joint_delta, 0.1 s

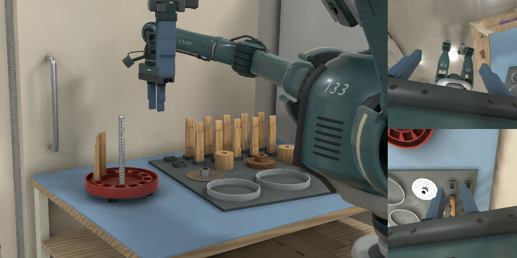R joints 112 74 -103 41 -94 100 -68, 379 -706 199, -2 -1 -100, 56 -83 0, 29. L joints 151 25 -120 87 -38 97 -130, 397 125 415, 0 0 -100, 0 -100 0, 110. Torso joints 396. Base. Camera 439 963 508, -10 -97 -22, -100 10 2

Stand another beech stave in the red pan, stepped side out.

R526589511554458513522500 B500500500
